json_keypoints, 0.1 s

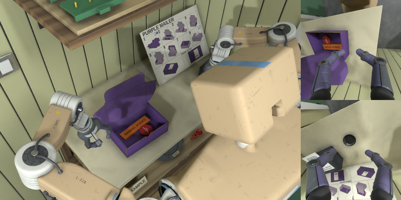R 473 -416 115, 20 -6 -98, 30 95 0, 74, tips 0 -46 146, 0 45 146. L 450 181 164, 1 -34 -94, -2 94 -34, 27, tips 0 22 146, 0 -22 147. Base. Camera -140 397 1053, 54 -41 -74, -60 -80 0
{"right": {"points": [448.7, -409.3, 231.9, 458.8, -461.5, 114.4, 487.0, -371.4, 114.7], "thumb": [0.0, -45.8, 145.9], "index": [0.0, 45.2, 146.4]}, "left": {"points": [449.0, 221.8, 277.2, 449.4, 202.7, 156.5, 450.4, 158.8, 172.4], "thumb": [0.0, 21.7, 145.8], "index": [0.0, -21.6, 147.1]}, "base": [0.0, 0.0, 0.000]}

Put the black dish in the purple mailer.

{"right": {"points": [450.8, -410.5, 220.3, 460.8, -462.7, 102.8, 489.0, -372.5, 103.2], "thumb": [0.0, -45.4, 145.9], "index": [0.0, 45.5, 146.4]}, "left": {"points": [449.0, 221.8, 277.2, 449.4, 202.9, 156.4, 450.5, 158.6, 172.5], "thumb": [0.0, 21.8, 145.8], "index": [0.0, -22.5, 147.6]}, "base": [0.1, 0.2, -0.001]}
